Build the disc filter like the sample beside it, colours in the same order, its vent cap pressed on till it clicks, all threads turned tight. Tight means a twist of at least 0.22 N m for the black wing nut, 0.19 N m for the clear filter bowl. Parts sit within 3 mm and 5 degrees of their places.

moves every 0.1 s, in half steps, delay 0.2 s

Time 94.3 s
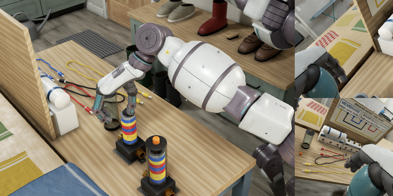C536 R518628590500600500405500470119t521486652i530630654m506630655e556642689 L467667465501600500595499531047t520479654i530412654m506411654e581646409

L495500538498492501500t503492500
L512500539500492500500t506494500
L527500532500492500500t507497501e498494501
L537502519498492501500t507502501e511494488
L540502498500492500500t505505501e520500478
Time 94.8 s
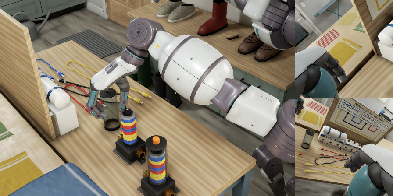C536 R518628590500600500405500470119t521486652i530630654m506630655e556642689 L465667472501600500592499538035t518466652i530412654m506411654e577645413

L537498482500492500500t502507501e525502474
L527500467500492500500t499507501e522504476
L515500462500492500500t497507501e520500480
L504502471t495506501
Lt494503500
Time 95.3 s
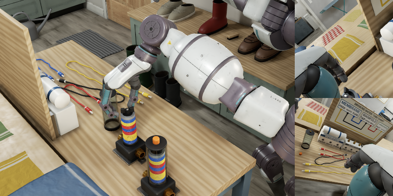C536 R518628590500600500405500470119t521486652i530630654m506630655e555643689 L474667468500600500589500546041t527473654i530412654m506411654e583645408

L499502496t494500499
Lt495498499
hold
Lt497496499
Lt499498500i500501500
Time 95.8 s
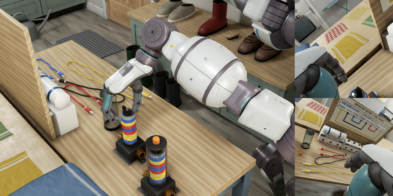C536 R518628590500600500405500470119t521486652i530630654m506630655e556642689 L474667466500600500589500546044t521476653i530412654m506411654e583645407

L501500504t501499500i500504500m500504501
L505502509i500508500m500507500
L505502512i500510500m500510500
L506502510t501499500i500510500m500511500
L506502510t501491499i500502499m500501500
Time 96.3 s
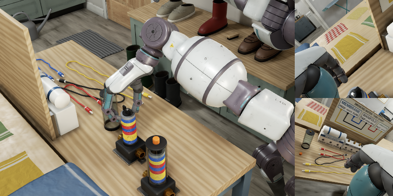C536 R518628590500600500405500470119t521486652i530630654m506630655e556642689 L475667467500600500589500546038t521475653i530418655m506416654e583645407

L506504510t500498500i500501500m500501500
L505504512t500496500i500502500m500502500
L506504510t500496500m500504500
L504502507500512500500t500491500i500502500
L501500502500526500500
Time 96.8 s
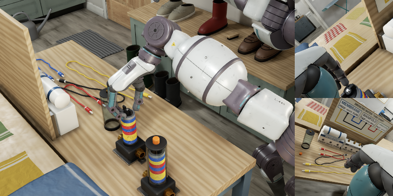C536 R518628590500600500405500470119t521486652i530630654m506630655e556642689 L476668470500600500589500546027t521471653i529424654m506423655e583646408

L499500498502540499500
L497500497502552499500t500495500e525514477
L497500497500558500500t500495499i500504499m500502500
L499500498500560500500t501487496i500509497m500504498
L497500500502560499500t501485495i500511496m500505498
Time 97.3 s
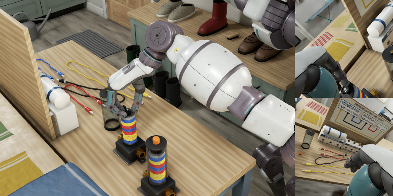C536 R518628590500600500405500470119t521486652i530630654m506630655e556642689 L476668471501600499599500515016t522461653i530425655m506425654e587649403

L497500500502560499500t500495498i500506498m500501499
L497500500503560500500t501496499i500507498e503518497
L497500500503560500500m500499500
L498500501502560499500t498492498i500509498m500501500
L500502503500560500500t495491497i500509497
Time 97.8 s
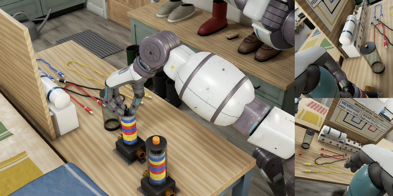C536 R518628590500600500405500470119t521486652i530630654m506630655e556642689 L475668471500600500592500460012t525459652i529425655m506428653e588654402

L501502504500560500500t492491497
L501502504500560497500t493489497
L501500502500486500500
hold
L507498502
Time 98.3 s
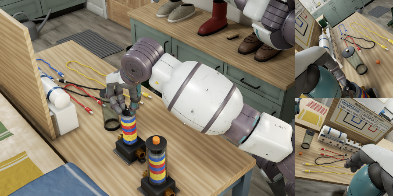C536 R518628590500600500405500470119t521486652i530630654m506630655e556642689 L474668470500600500565500424014t536460652i527423655m506429653e585657406

hold
hold
L500500500500500500500
hold
hold
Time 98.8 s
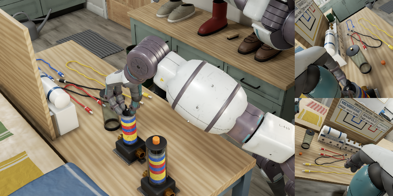C536 R518628590500600500405500470119t521486652i530630654m506630655e556642689 L475668470499600499577500436013t532459653i528423655m506429653e586657404

hold
Lt494492497
L500500503500504500500t492501499i501501499m500491501
L501498502500506500500t490518501i501485500m500476502
L501498502t490528501i501474500m500470502
Lt489530501i501474501m500479501
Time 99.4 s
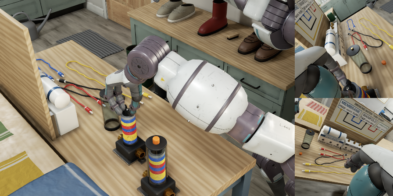C536 R518628590500600500405500470119t521486652i530630654m506630655e556642689 L475668470499600499577500436017t532461652i528422655m506425653e586657404

Li501483499m500485499
Lt499507499i500493499m500493499
Li500498500
hold
Li500501500
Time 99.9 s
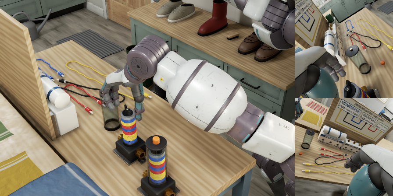C536 R518628590500600500405500470119t521486652i530630654m506630655e556642689 L475668470499600499576500435077t521491653i530393654m506394654e586657405

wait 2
L500498500
L500494500
L500486500500498500500
L500470500500490500500
L497456505500482500500
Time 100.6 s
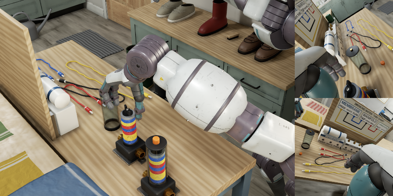C536 R518628590500600500405500470119t521486652i530630654m506630655e556642689 L475666470499600500576500435076t521491653i530394654m506394654e586656405

L489462527500474500500
L479476549500466500500
L472488557500462500500e477470525
L474494556500464500500e472468529
L476496552500464500500
